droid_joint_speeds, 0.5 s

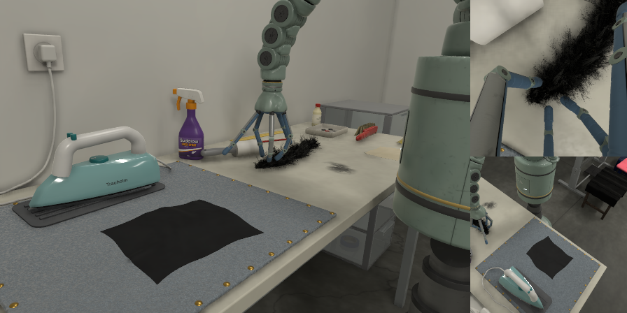R joints -31 22 27 17 -28 14 -164, 522 8 28, -1 0 -100, -97 23 1, 40, tips 0 -27 192, 133 -43 171, 15 21 192, -15 21 192, -133 -43 171. Torso joints 253. Camera -73 854 324, 63 -73 -28, -75 -66 3

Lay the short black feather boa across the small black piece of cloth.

[0.01, 0.01, -0.01, 0.00, 0.03, 0.00, -0.02, 0.78, 0.000, 0.000, 0.000, 0.002, -0.001, -0.002, 0.000, 0.000, 0.000, 0.000, 0.000, 0.000, -0.002, -0.001, -0.002, 0.000]
